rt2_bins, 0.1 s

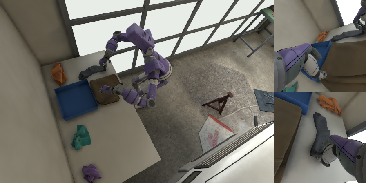R 492 -104 52, -27 4 -96, 95 -15 -27, 1, tips 15 43 122, 22 59 125, 4 58 124, -13 55 122. L 526 265 164, 15 -8 -99, -85 50 -17, 51, tips 15 -14 124, 21 -80 126, 4 -80 126, -12 -81 122. Base. Camera 562 938 1469, -22 -43 -87, -97 21 15

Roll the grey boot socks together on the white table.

0 130 128 128 129 135 130 255 128 128 128 128 128 128 128 128 128 128 128 128 128 128 128 128 128 128 118 128 128 128 128 128 128 128 128 128 128 128 128 128 128 128
